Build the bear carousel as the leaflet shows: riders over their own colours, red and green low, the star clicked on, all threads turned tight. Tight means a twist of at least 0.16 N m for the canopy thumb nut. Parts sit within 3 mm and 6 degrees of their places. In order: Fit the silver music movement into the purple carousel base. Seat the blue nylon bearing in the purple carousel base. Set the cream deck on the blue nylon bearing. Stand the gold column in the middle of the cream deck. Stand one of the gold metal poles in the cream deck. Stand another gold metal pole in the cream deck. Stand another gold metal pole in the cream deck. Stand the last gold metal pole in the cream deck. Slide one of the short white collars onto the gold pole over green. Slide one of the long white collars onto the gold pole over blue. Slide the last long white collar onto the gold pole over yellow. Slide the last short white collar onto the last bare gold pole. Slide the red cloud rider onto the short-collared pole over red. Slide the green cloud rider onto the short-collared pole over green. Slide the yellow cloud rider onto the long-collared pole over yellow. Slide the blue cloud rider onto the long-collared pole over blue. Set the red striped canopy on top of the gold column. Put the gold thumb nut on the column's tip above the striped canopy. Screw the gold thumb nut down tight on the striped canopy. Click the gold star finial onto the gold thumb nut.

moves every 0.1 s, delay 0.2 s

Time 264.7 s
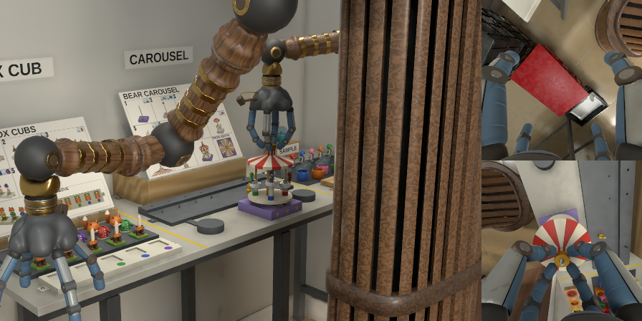C515 R523619748501600500525500597034t500473679i527500678m500527678r473500678e624533766 L408649544500600500575500566196t500610679i610500679m500390679r390500679e460593632

R501499499499453500500
R501499500500453500500e493485503
R500499499500452500500
R500499499500452500500e493485503
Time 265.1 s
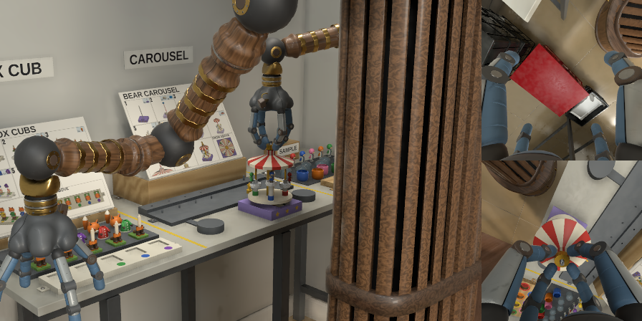C515 R523619748501600500445500584034t500473679i527500678m500527678r473500678e623525768 L408649544500600500575500566196t500610679i610500679m500390679r390500679e460592632

R501500499499453500500
R501499500499453500500e493486502
R501499500500453500500
R501499499500453500500e493486502
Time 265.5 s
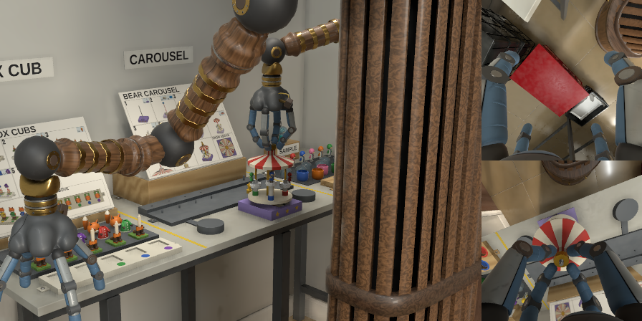C515 R523619748500600500403500525034t500473679i527500678m500527678r473500678e621519769 L408649544500600500575500566196t500610679i610500679m500390679r390500679e460592632

R501499498500453500500
R500499499500452500500e493487502
R501499499500452500500 Le500499501
R501499499500453500500
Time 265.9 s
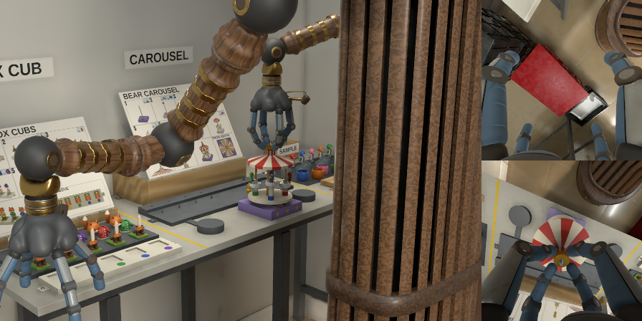C515 R523619748500600500411500454034t500473679i527500678m500527678r473500678e618512770 L408649544500600500575500566196t500610679i610500679m500390679r390500679e460593632

R500499500500453500500
R501500499500453500500e493493500
R501498500500453500500 Le501499501
R500499499499453500500
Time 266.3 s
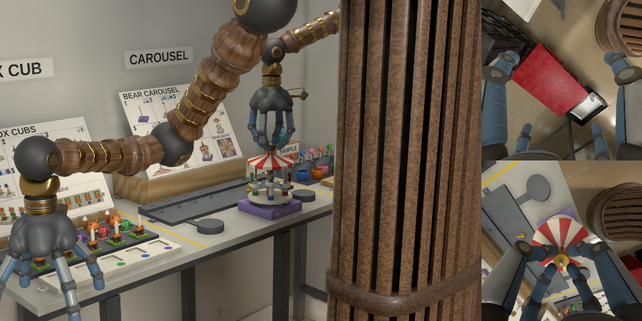C515 R523619748501600500465500406034t500473679i527500678m500527678r473500678e616507770 L408649544500600500575500566196t500610679i610500679m500390679r390500679e460592632

R501499499500453500500
R502501498500452500500
R500498499500452501500e495490500
R500499499500453501500
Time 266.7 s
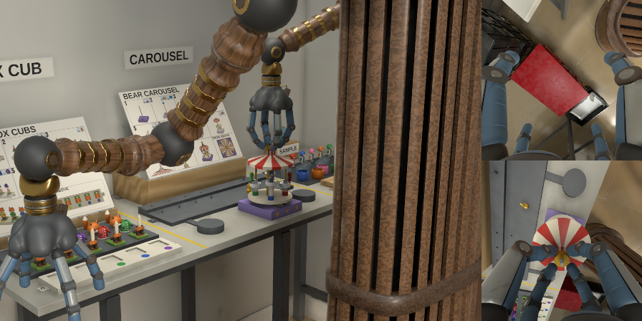C515 R523619748501600500536500407034t500473679i527500678m500527678r473500678e614503770 L408649544500600500575500566196t500610679i610500679m500390679r390500679e460592632

R501499500500453500500
R501499499500453500500e495492500
R501499499500455500500
R501499500500471500500
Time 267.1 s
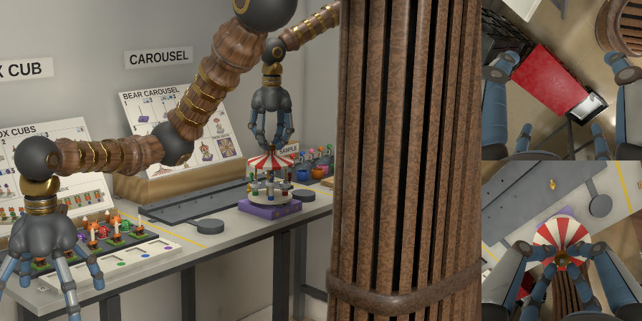C515 R523619748500600500589500455034t500473679i527500678m500527678r473500678e612499770 L408649544500600500575500566196t500610679i610500679m500390679r390500679e460592632

R501499500500490500500
hold
Rt500502500i499500500m500499500r501500500
R501500499t500505500i493500500m500496500r507500500
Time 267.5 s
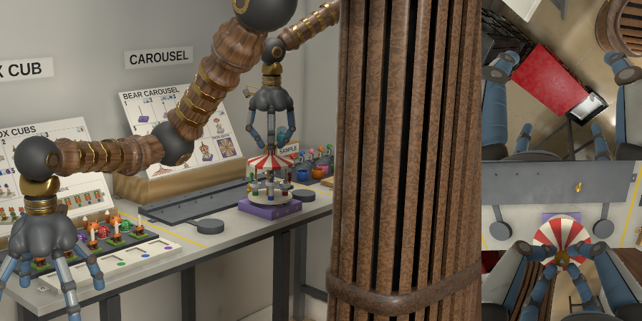C515 R523619748500600500600500498034t500473679i527500678m500527678r473500678e611496770 L408649544500600500575500566196t500610679i610500679m500390679r390500679e460592632

Ri491500500r509500500
Rt500505500i496500500m500496500r504500500
Rt500505500i501500500m500496500r499500500
Rt500499500i501500499m500495500r499500499
Rt500503498i492500497m500495498r508500497
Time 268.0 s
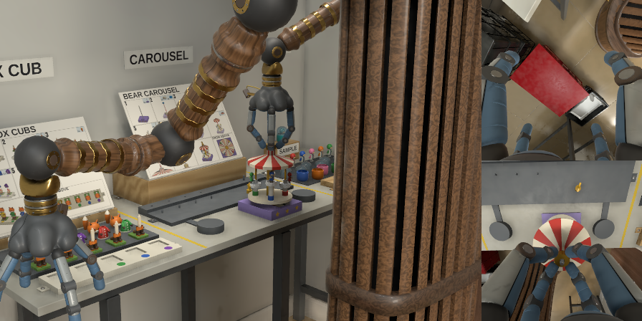C515 R523619748500600500600500498026t500478679i523500680m500523679r478500679e611496770 L408649544500600500575500566196t500610679i610500679m500390679r390500679e460592632

Rt500508495i485500493m500489493r514500494
R500500499500502500500t500511494i482500492m500486491r517500492
R500499499500518500500t500509496i487500494m500489494r513500494
R501499499500537500500t500509496i486500493m500488494r514500493e500507500
R501499499500546500500t500510495i484500492m498486493r515499492
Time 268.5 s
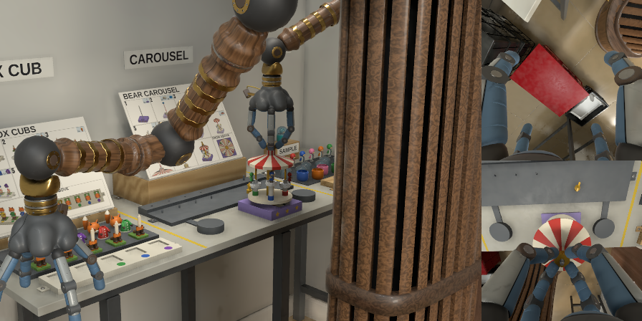C515 R523619748500600500600500493023t500479678i521500679m501521678r480500678e611497770 L408649544500600500575500566196t500610679i610500679m500390679r390500679e460592632

R501499499500547500500t500511494i482501490m498484491r517498491e502509500
R501499499500547500500
R501499499500548500500e503508501
R501499499500548500500
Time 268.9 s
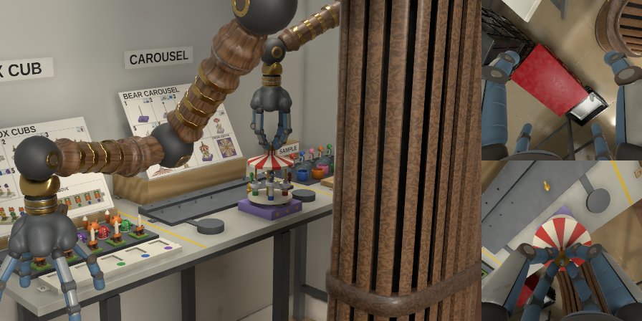C515 R523619748500600500572500431022t500479678i521499679m501521678r480501678e613500770 L408649544500600500575500566196t500610679i610500679m500390679r390500679e460593632

R501499499501547500500
R501499499501548500500e502510500
R501499499500548500500
R501499499500547500500e503511500
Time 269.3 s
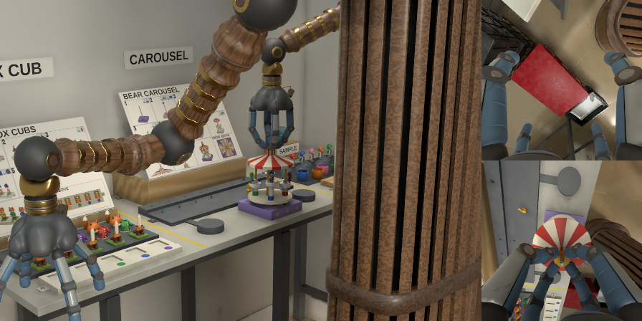C515 R523619748500600500507500400022t500479678i521499678m501521678r480500678e615504770 L408649544500600500575500566196t500610679i610500679m500390679r390500679e460592632

R501499499500547500500
R501499498500548500500e503511500
R501499498500548500500i482502491m497485492r517497491
R501499498500547500500e501514499
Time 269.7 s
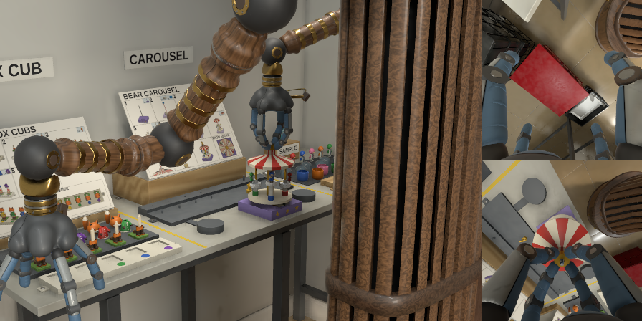C515 R523619748500600500438500421022t500479678i521499678m501521678r480500678e617509770 L408649544500600500575500566196t500610679i610500679m500390679r390500679e460592632

R501499499500547500500
R500499499500548500500e502514499
R500499499500548500500
R500499499500547500500e503513499
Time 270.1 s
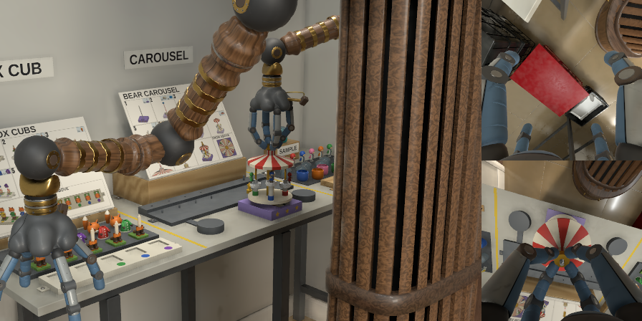C515 R523619748500600500401500483022t500479678i521500679m500521678r480500679e619514770 L408649544500600500575500566196t500610679i610500679m500390679r390500679e460592632

R500499499500547501500
R501499498500548500500e504515498
R501499499500548500500m499485492r518498490
R500499499500547500500e503514498
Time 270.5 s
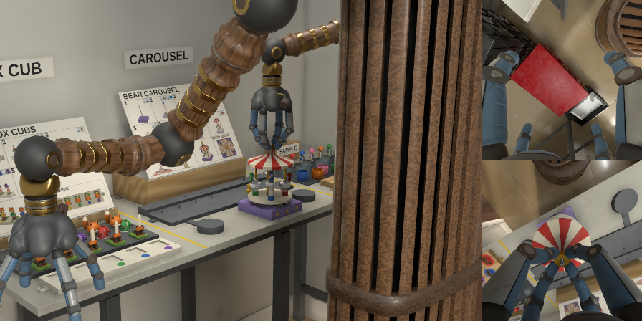C515 R523619748500600500416500554022t500479678i521500679m500521678r480500679e621520769 L408649544500600500575500566196t500610679i610500679m500390679r390500679e460592632

R500499499500547500500
R500499499501548500500
R500499499501548500500e501519496
R500499499500547500500
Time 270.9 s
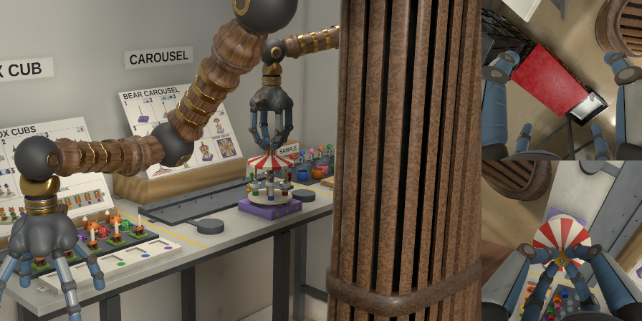C515 R523619748501600499473501596022t500479678i521500679m500521678r480500679e623527768 L408649544500600500575500566196t500610679i610500679m500390679r390500679e460593632

R500499499500547500500e502517496
R501499499501548500500
R500499499501548500500e502518495
R500499499501543500500
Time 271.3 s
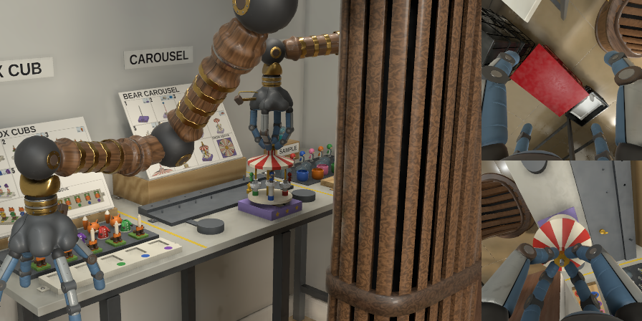C515 R523619748501600499545500589022t500479678i521500679m500521678r480500679e625535766 L408649544500600500575500566196t500610679i610500679m500390679r390500679e460593632

R501499499501525500500
hold
hold
R500499499500500500500t500510495i483501491m498486493
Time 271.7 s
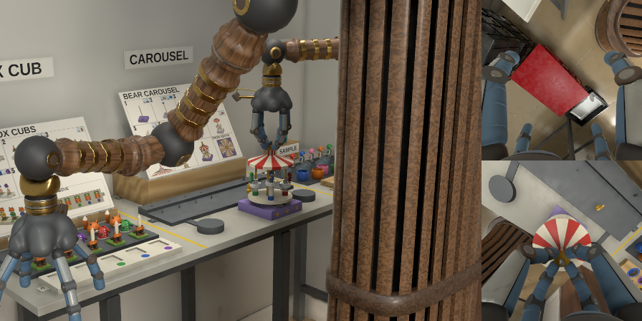C515 R523620748500600500582500557022t500479678i521500679m500521678r480500678e626542763 L408649544500600500575500566196t500610679i610500679m500390679r390500679e460592632

Rt500505498i492500496m499493497r509499496
Rt500499500i500499500m500499500r500499500
Rt500499500i501500500m500501500r499500500
Rt500498500i501500500m500502500r498500500
Rt500498499i502500499m500502499r498500499
Rt500497499i503500499m500503499r497500499
Rt500497500i504500500
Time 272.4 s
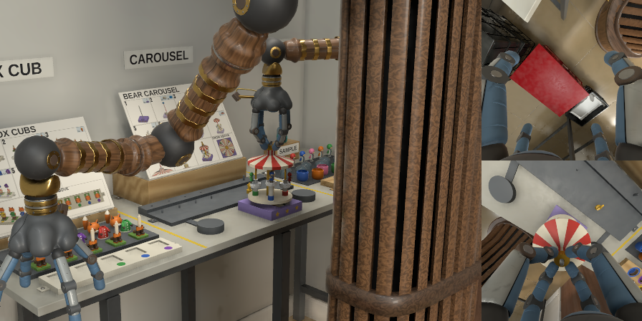C515 R523619748500600500582500557026t500477679i523500679m500523679r477500679e626542763 L408649544500600500575500566196t500610679i610500679m500390679r390500679e460592632

Rr497500500
R501499499500487500500m500501501
R501499499500467500500t500499501m500501501e497486505
R501499499500455500500e496479507
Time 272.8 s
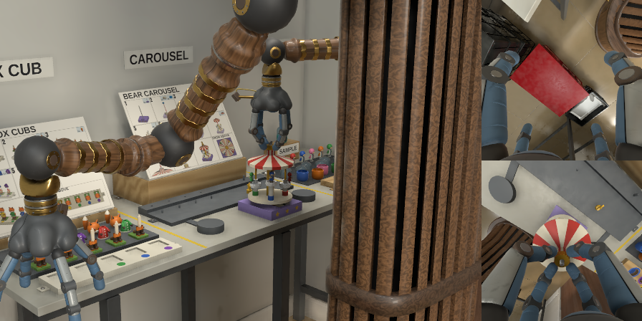C515 R523619748500600500582500557032t500474678i526500679m500526678r475500678e626543763 L408649544500600500575500566196t500610679i610500679m500390679r390500679e460592632

R501499499500453500500t500499500
R501499499500453500500r499500500e495480506
R500499499499452500500
R501499500499452500500e496481505
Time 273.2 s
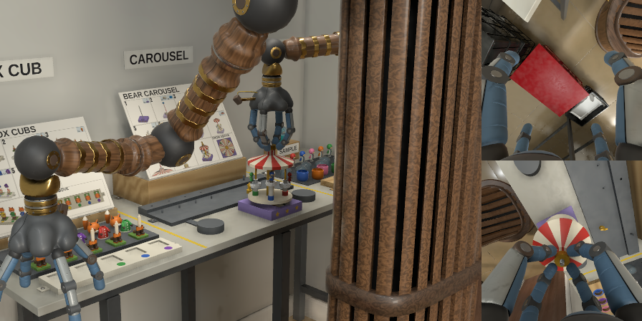C515 R523620748501600500536499593034t500473679i527500679m500527679r474500678e625535766 L408649544500600500575500566196t500610679i610500679m500390679r390500679e460592632

R501499500500453500500
R501499499500453500500
R500499499500452500500e493485503
R500499499500452500500
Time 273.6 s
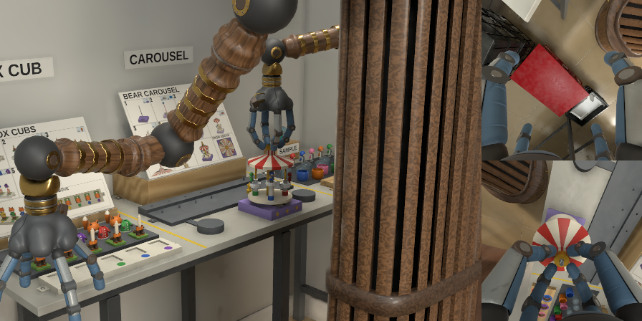C515 R523619748500600500472500596034t500473679i527500679m500527679r473500678e623527768 L408649544500600500575500566196t500610679i610500679m500390679r390500679e460593632

R501499499499452500500e494484503
R501500499499453500500
R501499500500453500500e492486502
R501499499500452500500
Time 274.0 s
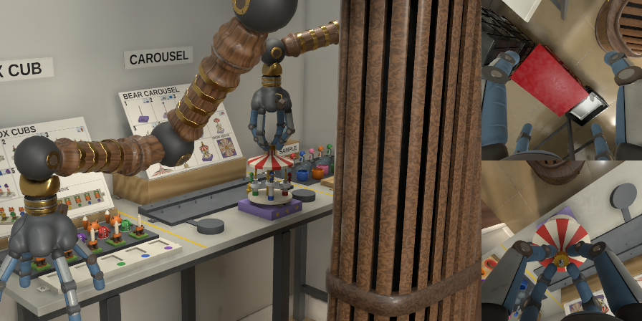C515 R523620748500600500410500544034t500473679i527500679m500527679r473500678e621520769 L408649544500600500575500566196t500610679i610500679m500390679r390500679e460593632

R501499499500452500500e494485502
R501499499500453500500
R501499500500453500500
R500499499500452500500e493488502
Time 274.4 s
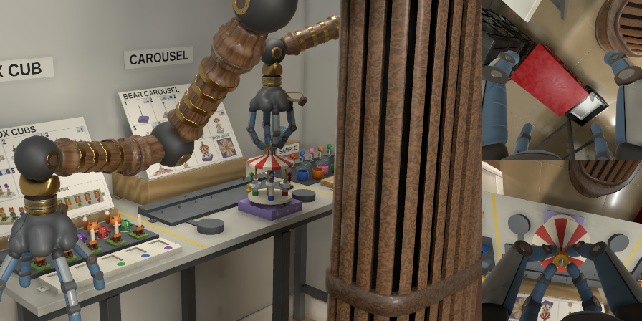C515 R523620748500600500404500472034t500473679i527500679m500527679r473500678e619513770 L408649544500600500575500566196t500610679i610500679m500390679r390500679e460592632

R500499499500452500500
R501499499500453500500
R501499499500453500500e495490501
R501499499500452500500 Le500499501
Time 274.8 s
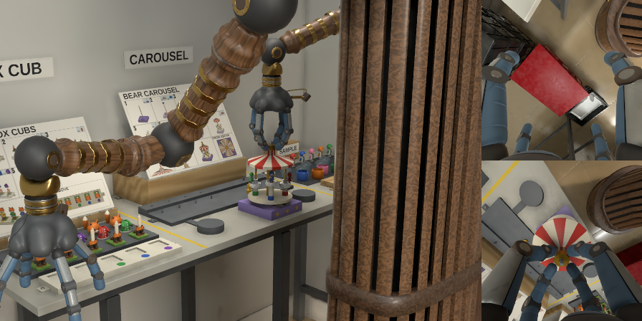C515 R523620748500600500448500415034t500473679i527500679m500527679r473500678e616508770 L408649544500600500575500566196t500610679i610500679m500390679r390500679e460593632

R500499499500452500500e491491500
R501500499500453500500e493491500
R500497500500453500500
R501499499500452500500e493493500
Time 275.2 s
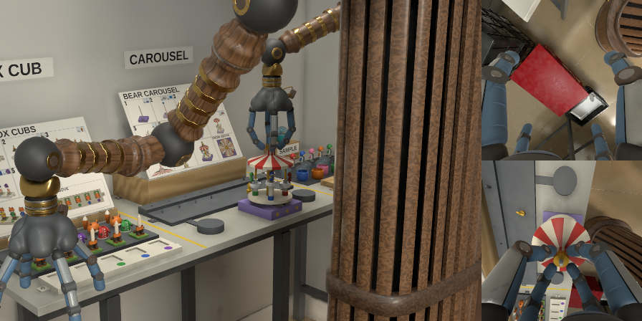C515 R523620748501600500519500402034t500473679i527500679m500527679r473500678e614504770 L408649544500600500575500566196t500610679i610500679m500390679r390500679e460593632

R501500499500460500500
R501499500500479500500
hold
hold
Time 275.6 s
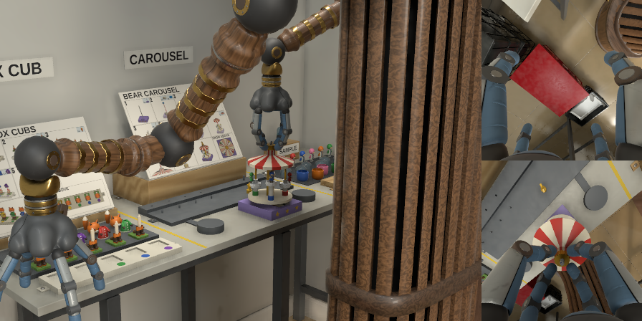C515 R523619748501600500577500436034t500473679i527500679m500527679r473500678e612500770 L408649544500600500575500566196t500610679i610500679m500390679r390500679e460593632

Rt500504500i496500500m500496500r504500500
Ri495500500m500495500r509500500
Rt500504500i495500500m500495500r509500500
Rt500505500i494500500m500495500r505500500
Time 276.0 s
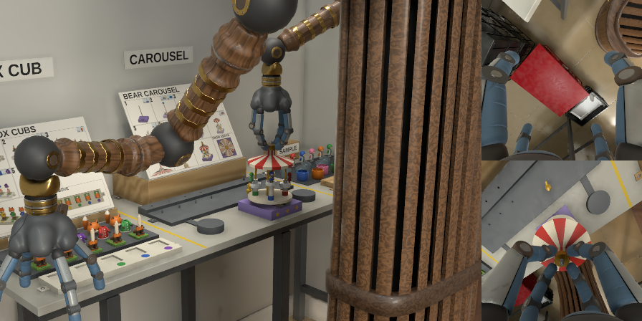C515 R523619748501600500580500440031t500475679i525500679m500525679r474500679e612499770 L408649544500600500575500566196t500610679i610500679m500390679r390500679e460592632

Ri499500499m500500499r499500499
R501500499t500501499i496500498m500497498r504500498
Rt500505496i490500494m500490494r512500494
Rt500507495i485500493m500485493r516500493
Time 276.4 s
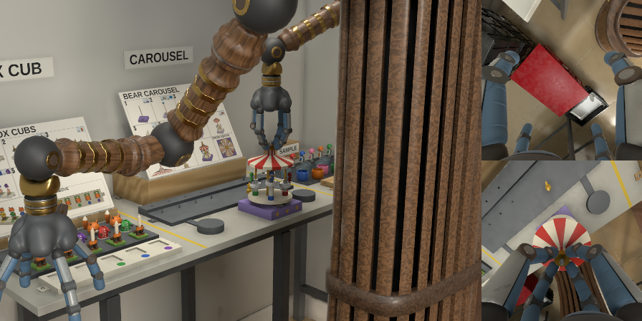C515 R523619748501600500580500440025t500478679i523500680m500523680r478500680e612499770 L408649544500600500575500566196t500610679i610500679m500390679r390500679e460592632

R501499499500507501500i486500493m499487494e500501500
R501499499500526501500
R501499499500542500500e500509500
R501499499500547500500t500508496m500488494
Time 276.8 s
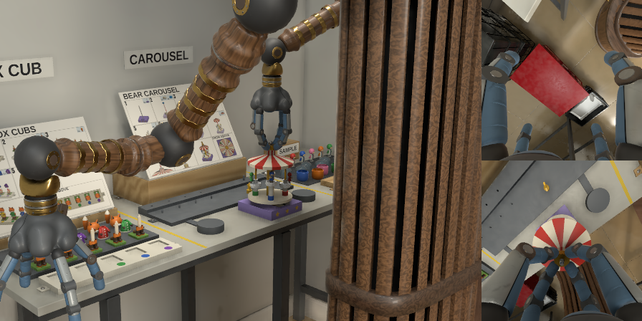C515 R523619748500600500573500432023t500478678i522500679m500521678r479500679e612499770 L408649544500600500575500566196t500610679i610500679m500390679r390500679e460592632

R500499499500547500500t500510495i484501491m500485492r517501491e501510500
R501499499500547500500t500511495i482501491m500484492r519501490 Le501497501
R501499499500548500500
R501499499500548500500
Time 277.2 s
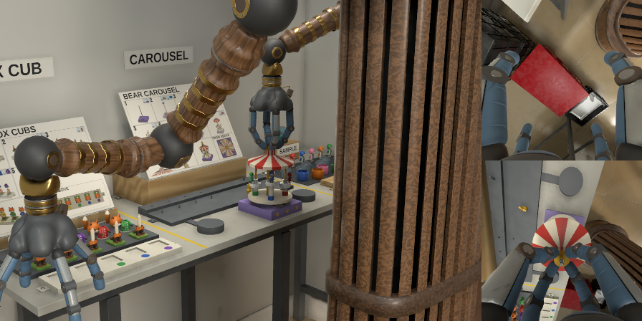C515 R523620748500600500511500401023t500478678i522500679m500521678r479500679e614503770 L408649544500600500575500566196t500610679i610500679m500390679r390500679e459593632

R501499499500547500500i482500490m500484491e503514500
R500499499500547500500
R501499499500547500500e502510500
R501499499500547500500 Le500500501
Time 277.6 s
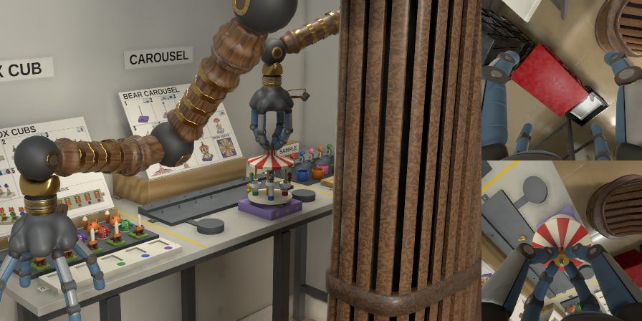C515 R523620748500600500442500419023t500479678i521500679m500521678r479500679e617508770 L408649544500600500575500566196t500610679i610500679m500390679r390500679e460592632

R501499499500548500500
R501500499500548500500
R501499499500547500500
R501499499500547500500e502516498
